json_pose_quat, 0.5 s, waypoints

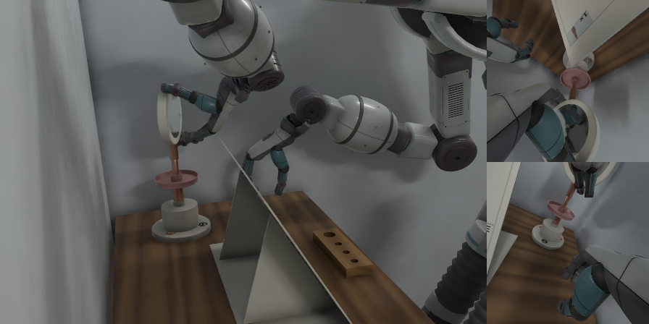R 465 -261 66, -1 1 -100, 100 -6 -1, 44, tips 21 26 153, 34 90 155, 9 91 154. L 666 -133 302, 100 1 2, -2 49 87, 119, tips 21 21 148, 31 -139 149, 6 -139 151. Base. Camera 328 1055 551, 14 -95 -29, -99 -13 -6
{"right": {"position": [0.465, -0.261, 0.066], "rotation": [0.005, -0.728, -0.685, -0.001], "gripper": 0.044, "thumb": [0.021, 0.026, 0.153], "index": [0.034, 0.090, 0.155], "middle": [0.009, 0.091, 0.154]}, "left": {"position": [0.666, -0.133, 0.302], "rotation": [0.614, 0.353, 0.607, 0.362], "gripper": 0.119, "thumb": [0.021, 0.021, 0.148], "index": [0.031, -0.139, 0.149], "middle": [0.006, -0.139, 0.151]}, "base": [0.000, 0.000, 0.000]}

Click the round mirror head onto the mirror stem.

{"right": {"rotation": [0.003, -0.728, -0.685, -0.004], "gripper": 0.056, "thumb": [0.021, 0.019, 0.153], "index": [0.034, 0.098, 0.155], "middle": [0.009, 0.098, 0.154]}, "left": {"position": [0.643, -0.132, 0.301], "rotation": [0.615, 0.348, 0.610, 0.358], "thumb": [0.021, 0.037, 0.135], "index": [0.030, -0.154, 0.136], "middle": [0.006, -0.155, 0.137]}}
